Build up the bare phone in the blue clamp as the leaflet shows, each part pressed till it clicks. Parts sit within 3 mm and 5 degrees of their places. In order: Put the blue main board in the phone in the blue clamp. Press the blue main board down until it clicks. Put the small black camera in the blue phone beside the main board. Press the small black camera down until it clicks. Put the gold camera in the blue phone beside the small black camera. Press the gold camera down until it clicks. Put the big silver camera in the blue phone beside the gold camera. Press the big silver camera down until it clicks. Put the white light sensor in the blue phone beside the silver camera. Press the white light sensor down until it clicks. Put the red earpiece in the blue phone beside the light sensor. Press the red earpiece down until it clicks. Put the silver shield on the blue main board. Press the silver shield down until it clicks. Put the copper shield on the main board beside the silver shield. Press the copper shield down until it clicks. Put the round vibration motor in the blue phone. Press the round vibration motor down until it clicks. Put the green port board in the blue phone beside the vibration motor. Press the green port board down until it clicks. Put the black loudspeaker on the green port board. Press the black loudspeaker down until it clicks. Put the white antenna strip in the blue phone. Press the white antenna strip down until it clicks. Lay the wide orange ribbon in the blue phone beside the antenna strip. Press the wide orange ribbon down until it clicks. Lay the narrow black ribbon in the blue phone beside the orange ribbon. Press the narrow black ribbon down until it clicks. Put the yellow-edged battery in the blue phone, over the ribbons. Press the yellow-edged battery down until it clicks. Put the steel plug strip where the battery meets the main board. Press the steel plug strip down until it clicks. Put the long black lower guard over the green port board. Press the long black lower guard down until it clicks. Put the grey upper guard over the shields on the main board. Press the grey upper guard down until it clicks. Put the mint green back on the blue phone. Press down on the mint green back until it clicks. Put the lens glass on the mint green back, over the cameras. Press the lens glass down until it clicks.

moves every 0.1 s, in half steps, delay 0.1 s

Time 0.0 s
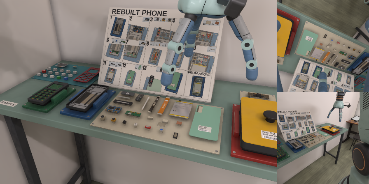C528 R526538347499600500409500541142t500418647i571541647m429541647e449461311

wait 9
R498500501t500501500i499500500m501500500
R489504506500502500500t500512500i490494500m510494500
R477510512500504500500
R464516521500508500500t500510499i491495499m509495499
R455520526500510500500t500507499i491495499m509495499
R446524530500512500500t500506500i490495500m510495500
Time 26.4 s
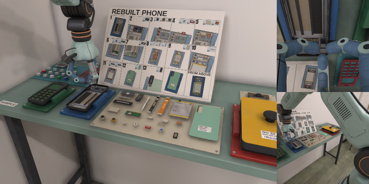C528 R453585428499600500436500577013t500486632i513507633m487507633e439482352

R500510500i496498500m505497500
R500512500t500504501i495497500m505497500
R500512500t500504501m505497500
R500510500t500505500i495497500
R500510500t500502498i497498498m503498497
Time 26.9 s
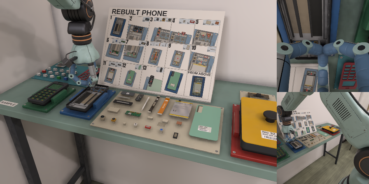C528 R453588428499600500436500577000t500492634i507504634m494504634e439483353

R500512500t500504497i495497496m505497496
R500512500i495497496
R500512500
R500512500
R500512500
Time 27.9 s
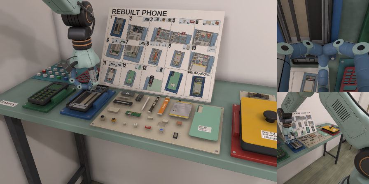C528 R453591428500600501437500577000t500493632i507504633m494504633e439484354

R500500500
hold
hold
hold
hold
R501490497
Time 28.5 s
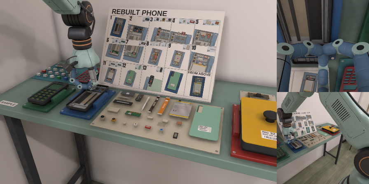C528 R453591428500600501437500577000t500494633i507503633m494504633e439484354

R501480497t500506496i491496494m509494494
R500482500t500503498i495499497m504497497
Rt500502498
Rm504498497
Rt500502498i496499497
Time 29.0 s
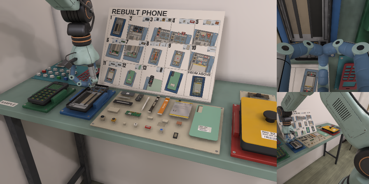C528 R453588428500600500437500577000t500493633i507503633m494504634e439483353

R501498497
R505492493t500500499i498501498m501499498
R510486484t500495500i503503499m496502499
R522488464t500492500i506505499m493504499
R534494444t500493500m493504500
R543498431
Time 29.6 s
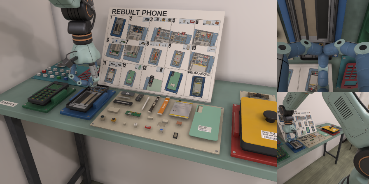C528 R456586423500600500437500577006t500488633i510506632m491506632e440479349

R549498421m498501500
R550498418498498501500
R550500418i500499500m500499500
R546500424t500501500
R541500431
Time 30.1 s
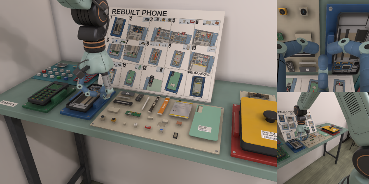C528 R468586402499600501436499577015t500484632i513508632m487508633e443471337

R535500441
R529500451
R522500464499500498500
R515500477
R508500489
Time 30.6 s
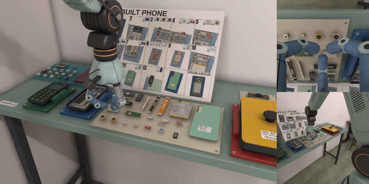C528 R477586387500600501436499577014t500485632i513507632m487508633e445467329

hold
hold
hold
R500512500
R500524500
R500534500
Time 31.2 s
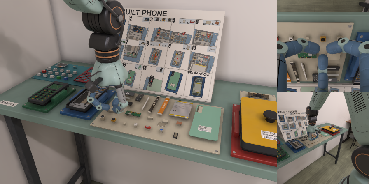C528 R479587386500600500436500577014t500485632i513507632m487508633e445467329

R500536500
R500530500
R500522500
hold
hold
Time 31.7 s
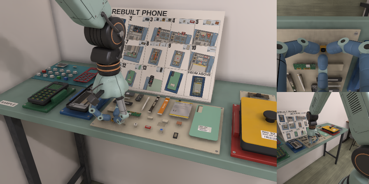C528 R479595386500600500436500577014t500485632i513507632m487508633e447470334

hold
Ri499500500m501499499
Rt500501499i499499499m502499498
Rt500501500i499500500m501500500
Rt500501500i499499500m501499500
hold
Rm501499500
hold
Rt500501500i499500500m501500500
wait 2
Ri499499500m501499500
Rm501500500
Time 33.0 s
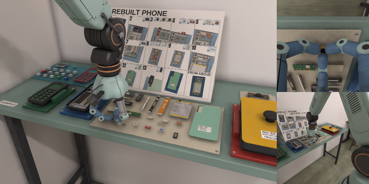C528 R479595386500600500436500577010t500487632i511507632m489506632e448470334

Rt500501500m501499500
Ri499500499
hold
Ri499499499m501499499
Rt500501499
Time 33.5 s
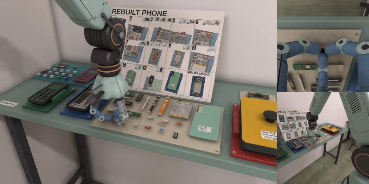C528 R479595386500600500436500577008t500488632i511506632m490506632e448470334

Ri499499500
hold
hold
R498484501
R496468509
